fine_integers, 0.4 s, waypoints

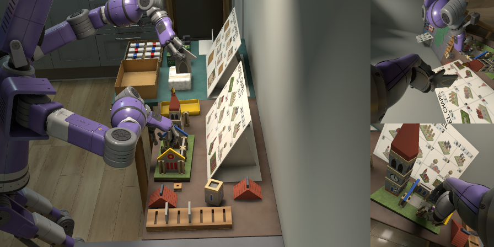R 464 -237 110, 0 0 -100, 83 -56 0, 42, tips 15 18 125, 24 75 126, 6 75 126, -10 40 66. L 612 -144 381, 54 -34 -77, 54 84 1, 1, tips 16 -38 124, 23 -54 125, 9 -54 125, -9 -34 65. Base. Camera -103 -1550 1166, 37 74 -57, 87 -49 -7
46384,-23666,10997,27681,14783,17,4191,1471,1826,12455,2399,7494,12572,587,7540,12555,-965,3959,6634,61193,-14433,38119,7000,23607,-2467,88,1554,-3809,12398,2338,-5399,12540,910,-5396,12483,-947,-3411,6530,0,0,0

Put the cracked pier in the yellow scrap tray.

46402,-23597,8190,27803,14689,103,2484,1479,2737,12459,2402,6453,12576,585,6574,12557,-964,3967,6635,61196,-14431,38108,6999,23608,-2467,0,1880,-6548,11122,2108,-4078,11932,557,-4108,11786,-949,-3408,6536,0,-1,0
